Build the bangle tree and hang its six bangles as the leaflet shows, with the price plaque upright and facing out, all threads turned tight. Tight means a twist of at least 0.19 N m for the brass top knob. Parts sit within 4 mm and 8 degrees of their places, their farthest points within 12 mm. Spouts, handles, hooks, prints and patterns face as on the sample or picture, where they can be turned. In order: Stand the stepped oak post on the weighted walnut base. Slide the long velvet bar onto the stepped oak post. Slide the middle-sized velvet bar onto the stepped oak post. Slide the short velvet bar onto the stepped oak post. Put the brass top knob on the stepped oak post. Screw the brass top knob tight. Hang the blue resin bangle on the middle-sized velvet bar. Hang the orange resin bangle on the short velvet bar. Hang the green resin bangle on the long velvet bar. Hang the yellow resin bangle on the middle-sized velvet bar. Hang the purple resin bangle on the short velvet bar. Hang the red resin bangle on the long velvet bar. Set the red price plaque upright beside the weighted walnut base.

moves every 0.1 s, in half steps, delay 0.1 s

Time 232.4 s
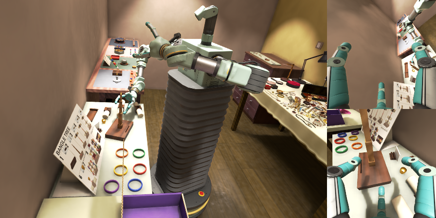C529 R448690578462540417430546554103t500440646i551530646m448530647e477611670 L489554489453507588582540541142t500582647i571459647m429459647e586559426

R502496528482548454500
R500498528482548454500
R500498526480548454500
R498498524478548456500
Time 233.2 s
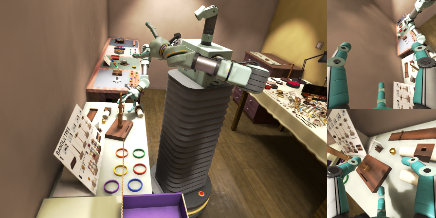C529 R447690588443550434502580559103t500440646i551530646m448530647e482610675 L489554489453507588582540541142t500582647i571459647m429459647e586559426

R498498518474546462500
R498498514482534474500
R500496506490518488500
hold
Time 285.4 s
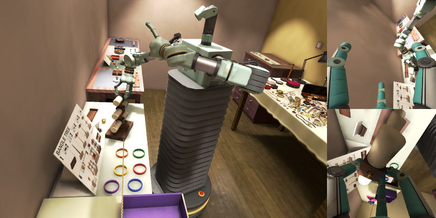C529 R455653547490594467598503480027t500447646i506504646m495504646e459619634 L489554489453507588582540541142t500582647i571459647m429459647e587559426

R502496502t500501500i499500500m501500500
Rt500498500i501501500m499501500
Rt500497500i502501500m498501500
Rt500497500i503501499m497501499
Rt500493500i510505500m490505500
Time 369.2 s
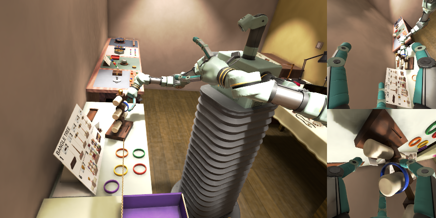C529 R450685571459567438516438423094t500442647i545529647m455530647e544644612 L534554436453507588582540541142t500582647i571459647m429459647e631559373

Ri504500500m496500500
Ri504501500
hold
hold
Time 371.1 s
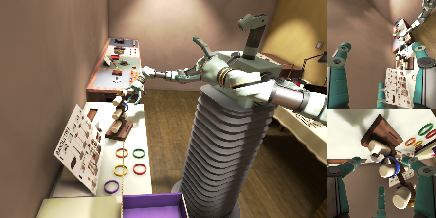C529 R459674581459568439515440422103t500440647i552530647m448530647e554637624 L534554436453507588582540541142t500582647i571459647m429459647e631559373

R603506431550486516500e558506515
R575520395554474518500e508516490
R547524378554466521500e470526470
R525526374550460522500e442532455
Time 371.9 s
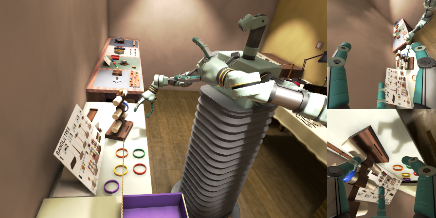C529 R480681549453584471553500415103t500440647i552530647m448530647e553646615 L534554436453507588582540541142t500582647i571459647m429459647e631559373

R487524382542452524500e439548393
R483524382542452526500
R479526386542454526500
R477526388542454528500
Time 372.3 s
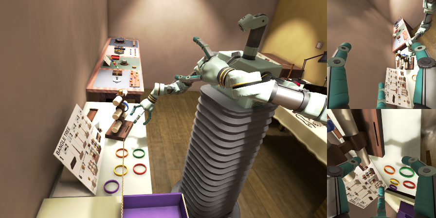C529 R477685532449583477570525433103t500440647i552530647m448530647e546653602 L534554436453507588582540541142t500582647i571459647m429459647e631559373

R473526392542454528500
R471528396542454528500
R469530400542454528500
R469534406540456530500
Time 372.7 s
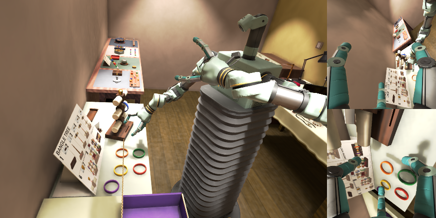C529 R472690512441579483578551464103t500440647i552530647m448530647e538656584 L534554436453507588582540541142t500582647i571459647m429459647e631559373

R467536414538458530500
R471538432534462528500
R472536450530468524500
R480532472522476518500
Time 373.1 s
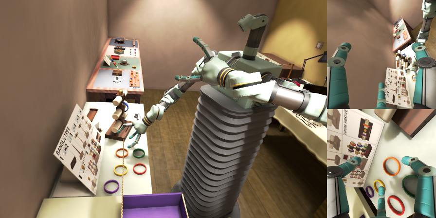C529 R466697497432572485573569498103t500440647i552530647m448530647e532656572 L534554435453507588582540541142t500582647i571459647m429459647e631559373

R486524484514484512500
R494514496508490506500
hold
hold
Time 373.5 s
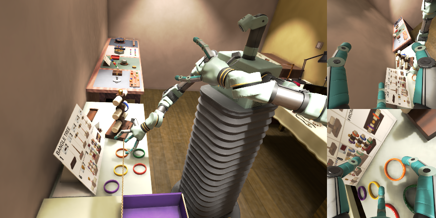C529 R463702492428567484566574514103t500440647i552530647m448530647e529655568 L534554435453507588582540541142t500582647i571459647m429459647e631559373

R502498502
hold
R500500502
R494512502498502500500
R488524500
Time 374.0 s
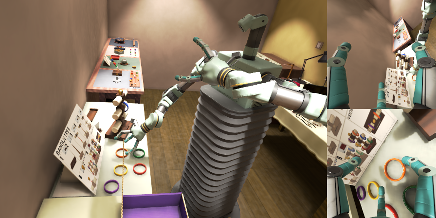C529 R463702492428567484565574515103t500440647i552530647m448530647e529655568 L534554435453507588582540541142t500582647i571459647m429459647e631559373

R486534500
R484534500
R488532500
R490528500
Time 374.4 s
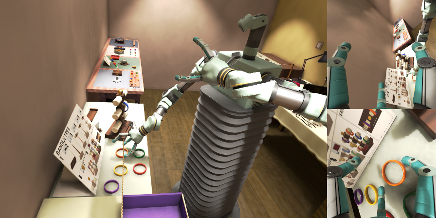C529 R460708492427567484565574514103t500440647i552530647m448530647e529655566 L534554435453507588582540541142t500582647i571459647m429459647e631559373

R492524500
R494520500t500506500i497499500m503498500
R496512500t500512500i490495500m510494500
R498508502
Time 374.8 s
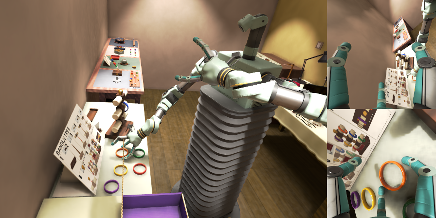C529 R459712492427567484565574514100t500443647i551529647m449529647e529655564 L534554435453507588582540541142t500582647i571459647m429459647e631559373

R500504502t500498500i499500500m501500500
Rt500499500i497498500m503498500
Rt500503499i492496499m508496499
Rt500511499i487493498m514493498
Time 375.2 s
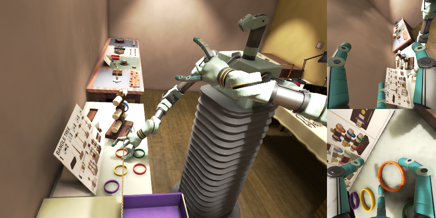C529 R458713492427567484565574514088t500447647i545525647m455525647e529655563 L534554435453507588582540541142t500582647i571459647m429459647e631559373

Rt500509499
Rt500511499i483492498m517492498
Rt500497500i497502500m502502500
Rt500494501
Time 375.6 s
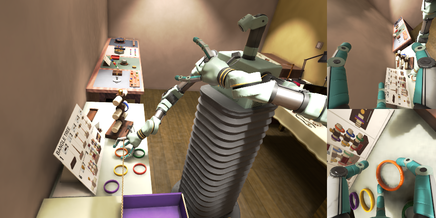C529 R458714492427567484565574514074t500460646i543520646m457520646e529655563 L534554435453507588582540541142t500582647i571459647m429459647e631559373

Rm503504500
Ri495503500m504503500
Rm505502500
Ri494501500m506501500
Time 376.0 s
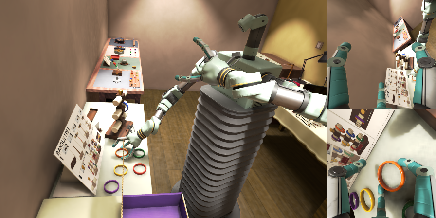C529 R458714492427567484565574514083t500452647i544525647m456525647e529655563 L534554435453507588582540541142t500582647i571459647m429459647e631559373

R500498504i494501500
Ri493500500m507500500
hold
Ri492500500m508499500
Ri492499500
Rm509499500
R500490502i491499500m509498500
R500472502m510498500
R502450506496504498500m510498499
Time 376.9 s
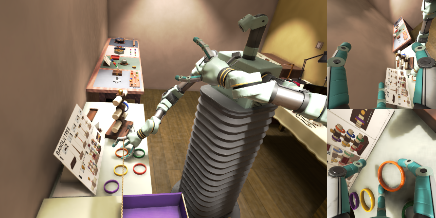C529 R458713492427567484566574514083t500452647i543525647m456525647e529655563 L534554435453507588582540541142t500582647i571459647m429459647e631559373

R508430512492510492500i490498499m511498499
R522420530484520484500
R539418554478530476500i489497499m511497499
R555424583472538472500
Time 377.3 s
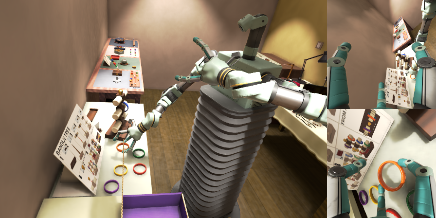C529 R460702495430570485570571505082t500452647i544525647m457525647e528654567 L534554435453507588582540541142t500582647i571459647m429459647e631559373

R563432601468544470500i488497498m512497498
R565440615468546470500i488497498
R563448621466548470500i487497498m513497498e551508582
R559454627466548472500
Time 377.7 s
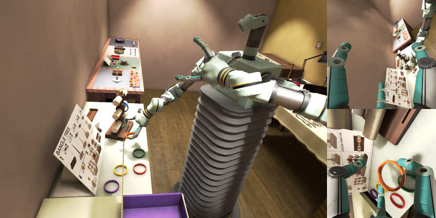C529 R471691512440579488579555474082t500452647i543524647m457524647e534656580 L534554436453507588582540541142t500582647i571459647m429459647e631559373

R551458628464550474500
R543458630464550476500i486497498m513498498
R537460632462550476500m514498498
R529460632460548478500i485497498e551450614
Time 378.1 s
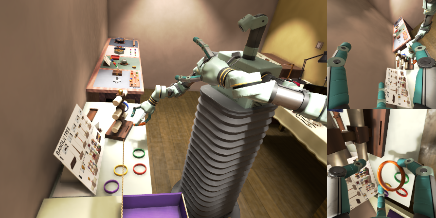C529 R480684533450585486574534442081t500452647i543524646m457524646e543654597 L534554436453507588582540541142t500582647i571459647m429459647e631559373

R519460630458548478500e557442613
R509460628458546480500m515498498e561440603
R497458626456546482500i484497498e561442589
R483456624456544484500m516498498e559452571
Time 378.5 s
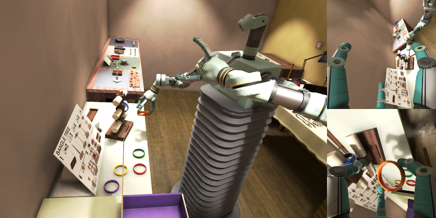C529 R483677555456587478556507418081t500452647i543524646m457524646e553645617 L534554436453507588582540541142t500582647i571459647m429459647e631559373

R471454620452540484500e552462552
R455452614450538484500i483497498e532468536
R441450605448534484500m517498498e510474522
R423450591446530483500
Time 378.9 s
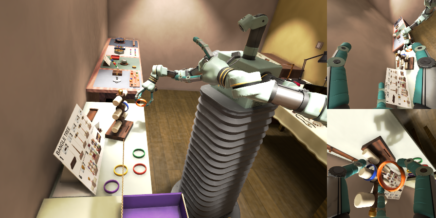C529 R477670575458583463534477409081t500452647i543524646m457524646e563637628 L534554436453507588582540541142t500582647i571459647m429459647e631559373

R407448575444526485500i482497498
R400452545448520486500
R404458511454514490500m518497498
R424468483468508492500i481497498
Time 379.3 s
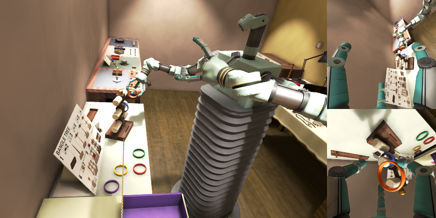C529 R461662586459572444518446418081t500452647i543524646m457524646e556632629 L534554436452507588582540541142t500582647i571459647m429459647e631559373

R452480468m519497498
R476488468
R494492478i480497498
Rm520497497
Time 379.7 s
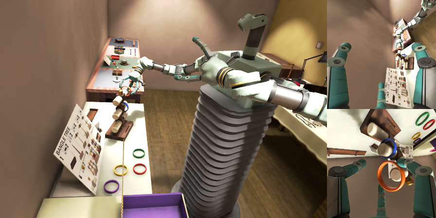C529 R452658581459567438514437423081t500452647i543524647m457524647e546630625 L534554436453507588582540541142t500582647i571459647m429459647e631559373

R504496498i480497497
hold
Ri479497497m521497497
hold
hold
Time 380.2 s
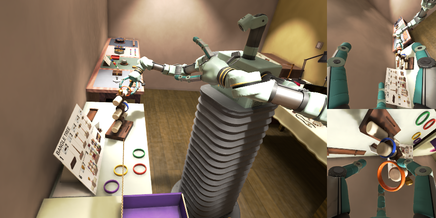C529 R452658581459567438514438423081t500452647i543524647m457524647e546630625 L534554436453507588582540541142t500582647i571459647m429459647e631559373

R504496498i479497496
Ri478497496m522497496
R504498498
R504498498
Rm523497496
hold
Ri477498495
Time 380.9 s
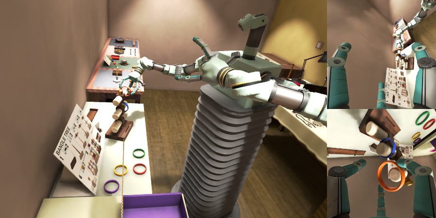C529 R453658581459567438514438423081t500452647i543524647m457524647e546630625 L534554436453507588582540541142t500582647i571459647m429459647e631559373

R502496492m524497496
R500494478
R498496464
R496496458
R496498456i476498495m525497495e482514480
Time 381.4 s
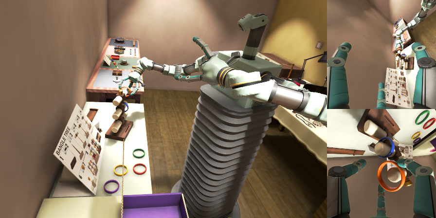C529 R452658577459567438514438423081t500452647i542524646m457524647e545631624 L534554436453507588582540541142t500582647i571459647m429459647e631559373

R496500456
R496502462
R498504470m526497495
R498506482i475497495
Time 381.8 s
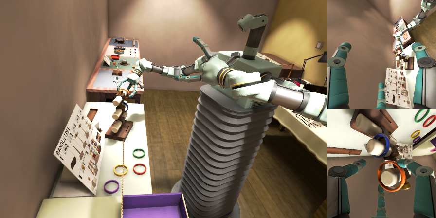C529 R451659570459567438514438423081t500452647i543524646m457524647e543633622 L534554436453507588582540541142t500582647i571459647m429459647e631559373

R500508490t500499500i476497496m525498496
R502506496t500496500i478499497m522499496
R502504500t500499500i477498496m524498496
R502502502t500495500i481501497m519501497
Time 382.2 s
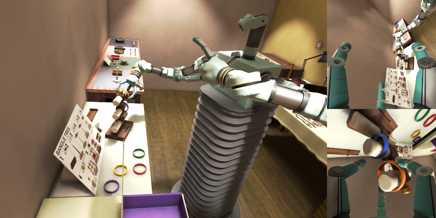C529 R451661568459567438514438423082t500451647i543525646m458524647e542634620 L534554436453507588582540541142t500582647i571459647m429459647e631559373

R502500504t500499500i479499497m521499497
Rt500494500i484501498m516502498
R502498502i485501499m515501498
R502498502i486501499m514501499
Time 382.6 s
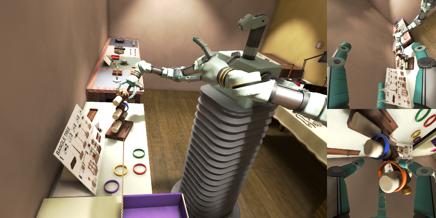C529 R450661568459567438514438423086t500448647i543527646m457527647e542634620 L534554436453507588582540541142t500582647i571459647m429459647e631559373

Ri487500499m513500499
Ri488499499m511499499
Ri489499499m511499499
Ri490499499m510499499
Ri491499499m509499499
Ri492498499m508499499
Ri493498500m507498500
Rm506498500
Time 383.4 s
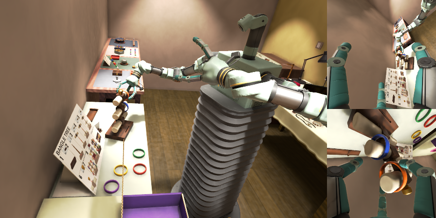C529 R450661568459567438514438423091t500444647i544529646m457529647e542634620 L534554436453507588582540541142t500582647i571459647m429459647e631559373

Ri494498500m505498500
Ri495498500m504498500
R504498500i496498500m503498500
Ri497499500m502499500
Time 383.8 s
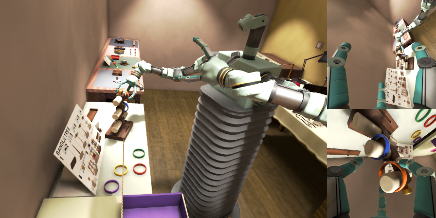C529 R450661568459567438514438423090t500444647i544528647m456528647e542634620 L534554436453507588582540541142t500582647i571459647m429459647e631559373

Ri498499500m501499500
Ri499499500
Ri500499500m500499500
hold
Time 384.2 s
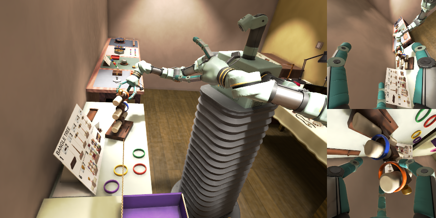C529 R451661568459567438514438423091t500444647i544527647m455527647e542634620 L534554436453507588582540541142t500582647i571459647m429459647e631559373

Ri501500500m499500500
Ri502500500
Rt500501500
Rt500498500i505502500m496502500
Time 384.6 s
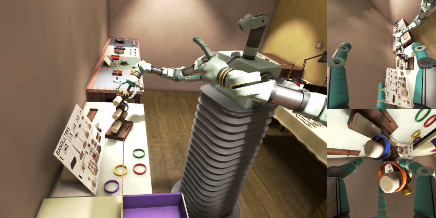C529 R451661568459567438514438423092t500444647i545527647m454527647e542634620 L534554436453507588582540541142t500582647i571459647m429459647e631559373

hold
hold
Rt500500499i501500500m499500500
Rt500498500i503501500m497501500
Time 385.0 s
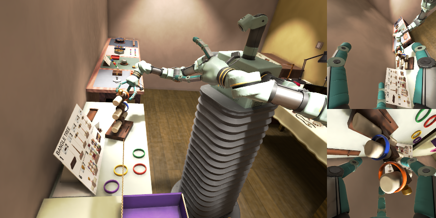C529 R451662568459567438514438423101t500441647i551529647m449529647e542634620 L534554436453507588582540541142t500582647i571459647m429459647e631559373

hold
hold
Rt500499500
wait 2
R504496502
R508488510
R514478518
R520466526
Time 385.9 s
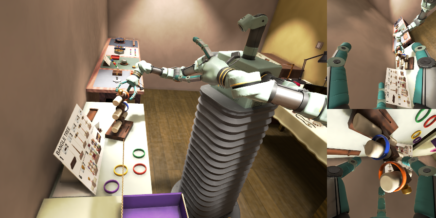C529 R451661569459567438514438423103t500440647i552530647m448530647e543634620 L534554436453507588582540541142t500582647i571459647m429459647e631559373

R526460532
R528450536
R532438530502500502500
R534420498516494508500
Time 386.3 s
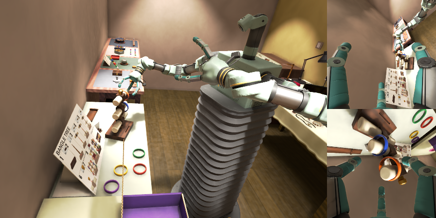C529 R455654575459567438514438423103t500440647i552530647m448530647e546630625 L534554436453507588582540541142t500582647i571459647m429459647e631559373

R536408460532488516500e486436530
R535412420544482522500e460422520
R531428396550478524500e440410509
R529454392548476522500e430410497
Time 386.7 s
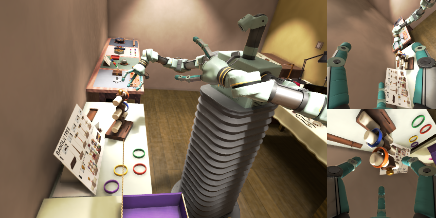C529 R461639565456575451527459413103t500440647i552530647m448530647e543616631 L534554436453507588582540541142t500582647i571459647m429459647e631559373

R527474400544476520500e428436481
R529492408540476518500e428482457
R531504404542474520500e421526427
R535516396546470520500e417556403
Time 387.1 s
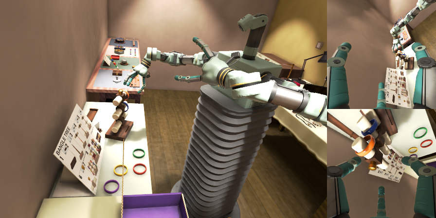C529 R465637549453581465543486411103t500440647i552530647m448530647e530610626 L534554436453507588582540541142t500582647i571459647m429459647e631559373

R537526388548466522500e417566385
R539538386550464522500e423568375
R541552388550464522500e437568371
R545564392550464522500e453572370
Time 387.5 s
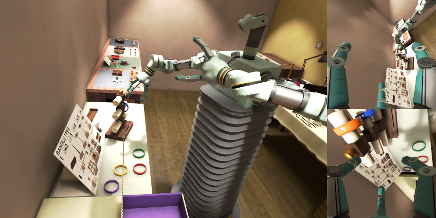C529 R470642533449583477558514420103t500440647i552530647m448530647e520618612 L534554436453507588582540541142t500582647i571459647m429459647e631559373

R547576396550464522500
R549588402550464522500
R549600408548464522500
R549608414546464520500
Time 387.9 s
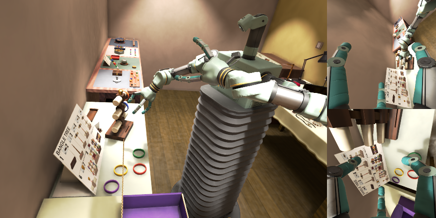C529 R477656515441580490570543443103t500440647i552530647m448530647e514630590 L534554436453507588582540541142t500582647i571459647m429459647e631559373

R549616422544466520500
R545622430544468518500e537568418
R541626440542470518500
R534626450538474518500
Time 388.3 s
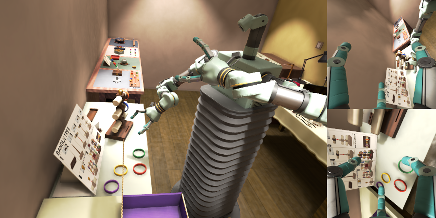C529 R485677501434575498572563472103t500440647i552530647m448530647e518643573 L534554435452507588582540541142t500582647i571459647m429459647e631559373

R524614462532478516500
R514600474524482514500
R502576486516488508500
R496554494508492504500
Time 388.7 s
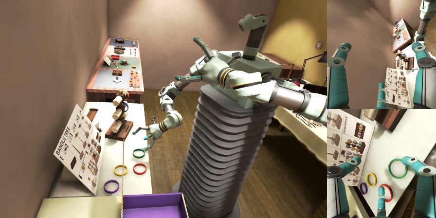C529 R488696495427568503568573494103t500440647i552530647m448530647e522650563 L534554435452507588582540541142t500582647i571459647m429459647e631559373

R496528500
hold
hold
hold
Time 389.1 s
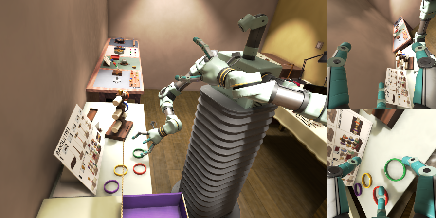C529 R488702494426567503567574497103t500440647i552530647m448530647e523650561 L534554435453507588582540541142t500582647i571459647m429459647e631559373

R500496502
hold
R498496504
hold
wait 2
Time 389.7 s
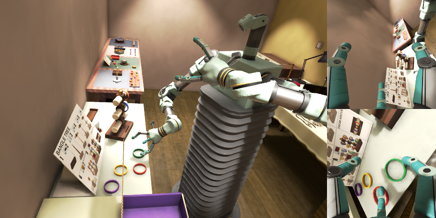C529 R487702494426567503567574497103t500440647i552530647m448530647e522650561 L534554435453507588582540541142t500582647i571459647m429459647e631559373

R494512504
R490526504500502502500
R486536504
R488536502
R488532504
